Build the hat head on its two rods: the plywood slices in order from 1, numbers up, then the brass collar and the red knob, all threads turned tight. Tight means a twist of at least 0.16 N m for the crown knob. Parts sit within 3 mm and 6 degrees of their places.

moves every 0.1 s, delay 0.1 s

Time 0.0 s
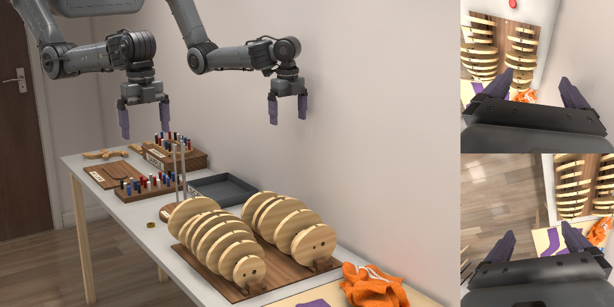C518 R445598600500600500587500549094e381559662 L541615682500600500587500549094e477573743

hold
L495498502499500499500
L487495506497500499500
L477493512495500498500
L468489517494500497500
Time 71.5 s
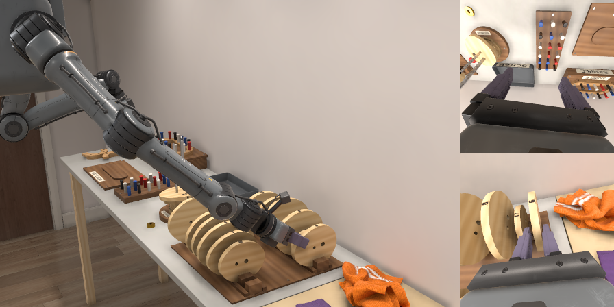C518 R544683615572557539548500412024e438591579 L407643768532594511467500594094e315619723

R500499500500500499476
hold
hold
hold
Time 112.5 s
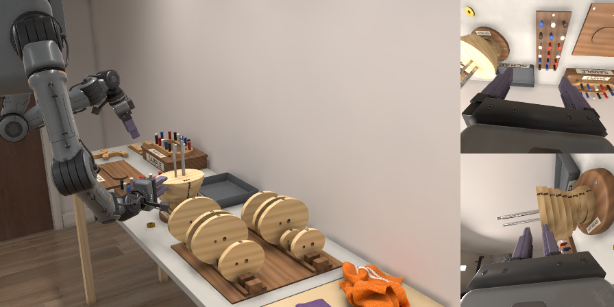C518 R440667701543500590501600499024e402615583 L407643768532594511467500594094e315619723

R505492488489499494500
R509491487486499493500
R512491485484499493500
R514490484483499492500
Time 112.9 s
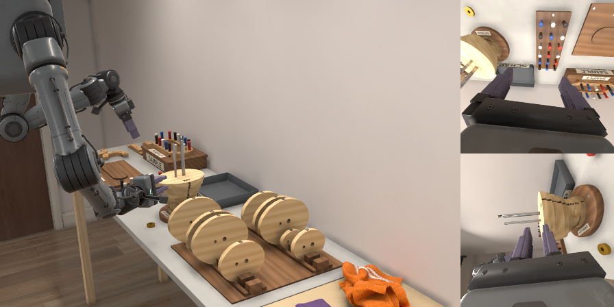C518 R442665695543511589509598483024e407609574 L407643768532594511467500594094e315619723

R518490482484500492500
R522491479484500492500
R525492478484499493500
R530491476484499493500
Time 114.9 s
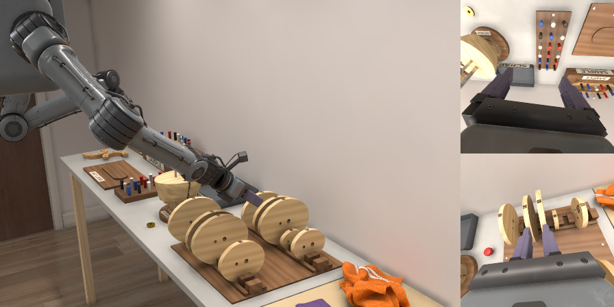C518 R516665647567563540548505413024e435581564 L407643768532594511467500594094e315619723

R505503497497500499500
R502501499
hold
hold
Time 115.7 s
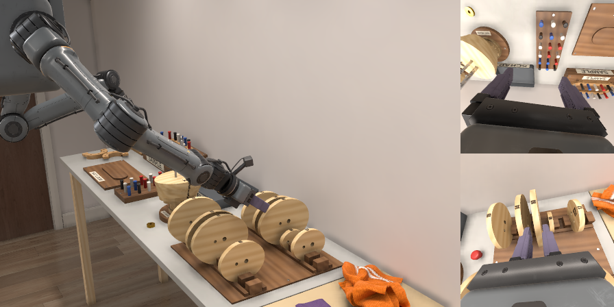C518 R520670647568563537549500413024e437583568 L407643768532594511467500594094e315619723

R508514504
R506510503
R503505502
R501502500
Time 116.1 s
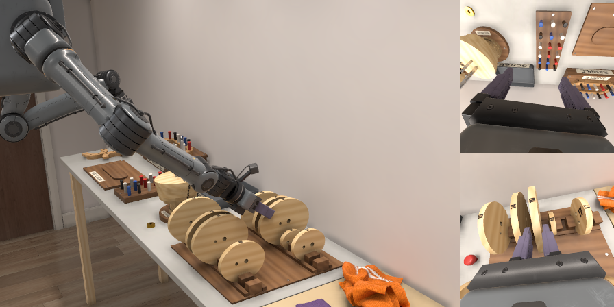C518 R523676649568563538549500413024e438587573 L407643768532594511467500594094e315619723

hold
R500500500500500500476
hold
hold
hold
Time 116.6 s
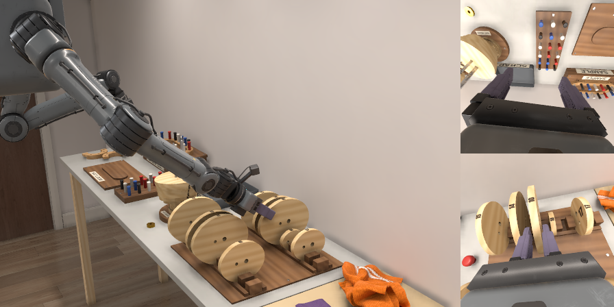C518 R523676649568563538549500413024e438588574 L407643768532594511467500594094e315619723

hold
hold
R500494500
R500485500
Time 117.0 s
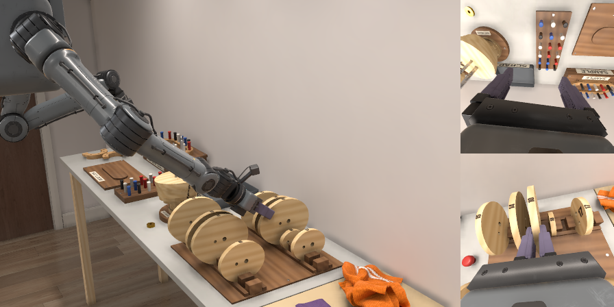C518 R523676649568563538549500413014e438588574 L407643768532594511467500594094e315619723

R501471500501500500500
R501459500
R501450500502500501500
R501446500503500501500
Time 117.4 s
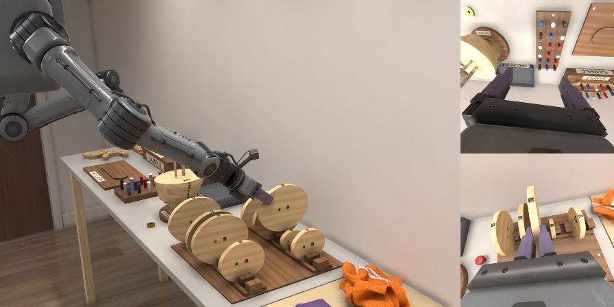C518 R523662649567563538548501412014e438582568 L407643768532594511467500594094e315619723

R501444501504500501500
R500445501505500502500
R499445502506500502500
R497445504506500503500
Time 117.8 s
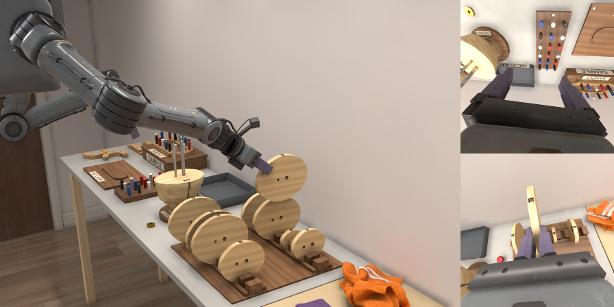C518 R523638649565563542548508413013e438571560 L407643768532594511467500594094e315619723

R492449509508499504500
R485455515512499505500
R478466519515500507500
R473478523516500508500e496492494
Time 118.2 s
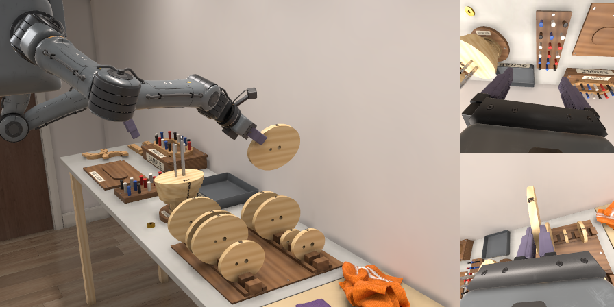C518 R518617654560561551547524415013e437563555 L407643768533594511467500594094e315619723

R470490527517500508500
R468498528517500508500
R467504528517500509500
R467505528517500509500
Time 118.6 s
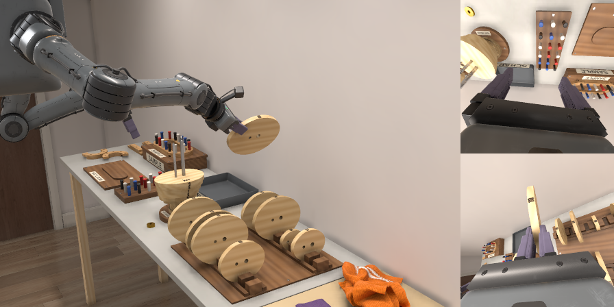C518 R504614665552555565542550424013e435562552 L407643768532594511467500594094e315619723

R467506527517500508500
R467506527517499508500
R467506527517499508500
R468506528517500508500
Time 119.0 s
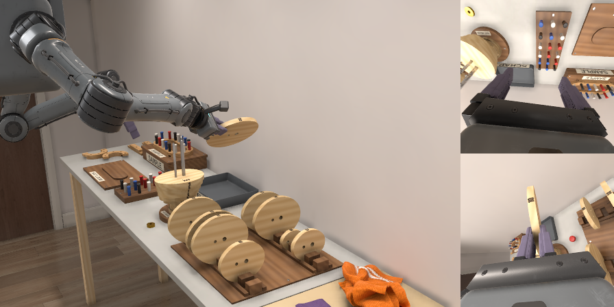C518 R489617677544544578533573440013e432568552 L407643768532594511467500594094e315619723

R468506528517500509500
R467505527517500509500
R468505526516500508500
R467505527517500508500
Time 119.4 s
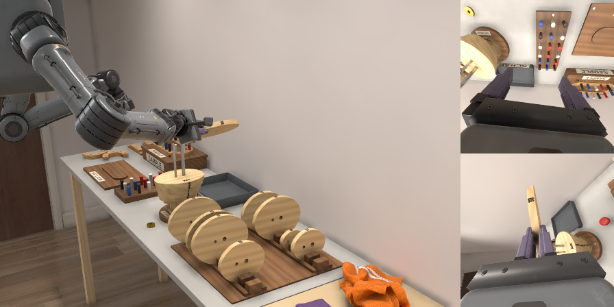C518 R474619688539529587521589460013e429578556 L407643768532594511467500594094e315619723

R467506527517500508500e491528516
R466508528517500509500
R466511528516499508500
R465514528515499507500
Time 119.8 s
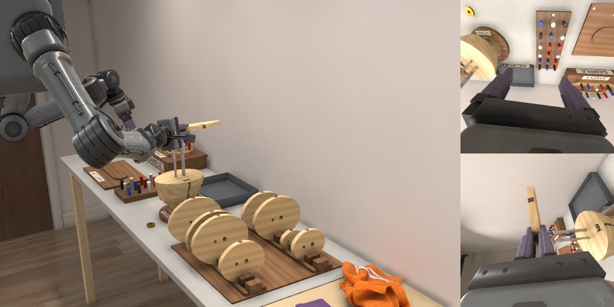C518 R459623700536512592508598484013e424591562 L407643768532594511467500594094e315619723

R471513524511500506500
R479510517507500504500
R488506510505500502500
R494504505
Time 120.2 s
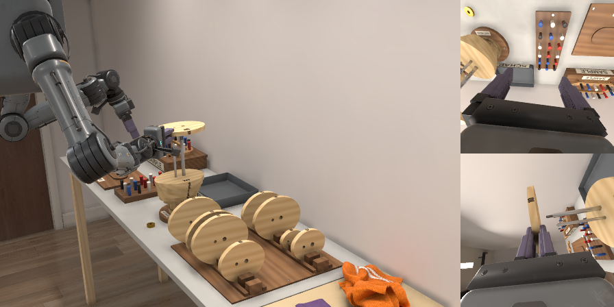C518 R447628709536502593500600498013e417603571 L407643768532594511467500594094e315619723

R497502502501500500500
R499500501501500500500
hold
R500500500
hold
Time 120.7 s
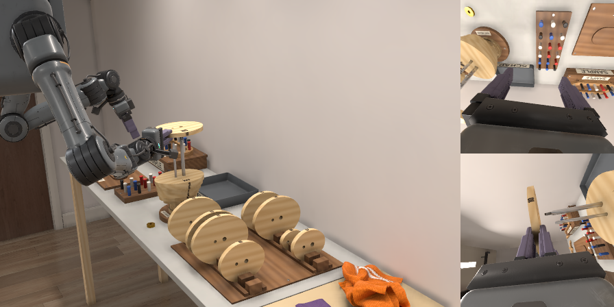C518 R446629709536500593499600500013e416604573 L407643768532594511467500594094e315619723

R499503500
R498509502501501499500
R498514502501502499500
R499517501
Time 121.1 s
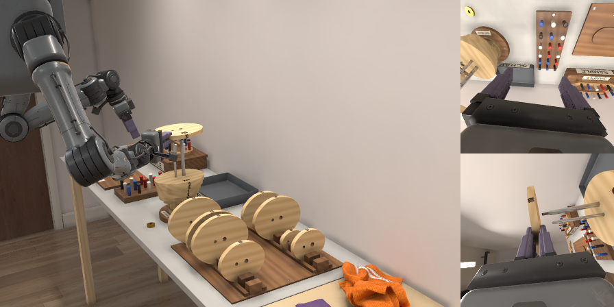C518 R445631710537499593500600501013e415605574 L407643768532594511467500594094e315619723

R500518500
R500518500500500500500
R500521500
R500528500
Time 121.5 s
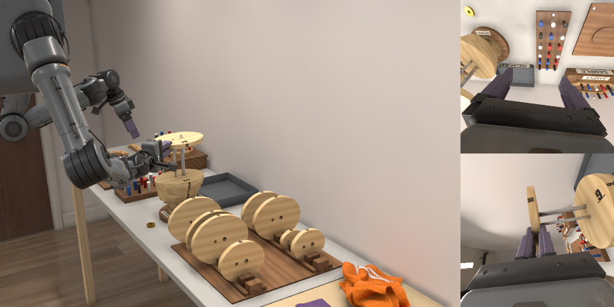C518 R445639710537499593500600501014e413608576 L407643768532594511467500594094e315619723

R500536500
R500543501
R500542500
R500533500
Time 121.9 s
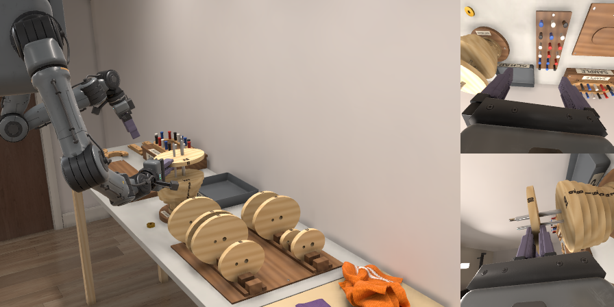C518 R445656710537499593500600501013e409612582 L407643768532594511467500594094e315619723

R501521501499500500511
R501511501
R500504500
hold
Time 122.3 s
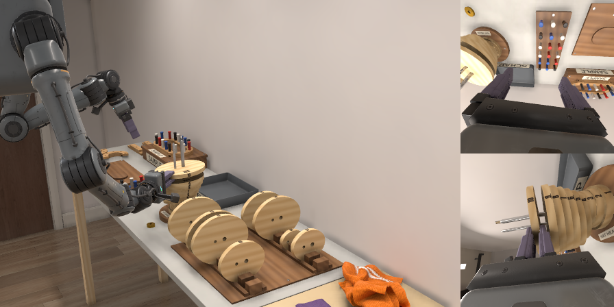C518 R445664710537500593500600500013e407615587 L407643768532594511467500594094e315619723

hold
hold
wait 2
R497500496
R493500491
